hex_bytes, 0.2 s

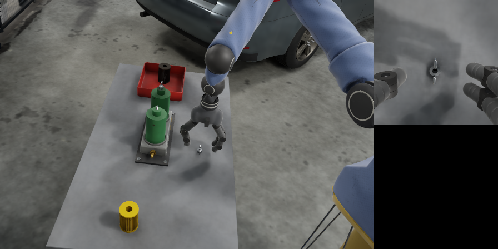R 146 881 927, -1 100 0, 100 1 -4, 80, tips 0 -52 177, 15 50 178, -15 50 178. Base. Camera 928, 7 65 76, 99 -10 0

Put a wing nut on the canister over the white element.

8087F584880080080095D800887788800764761800761766800800800
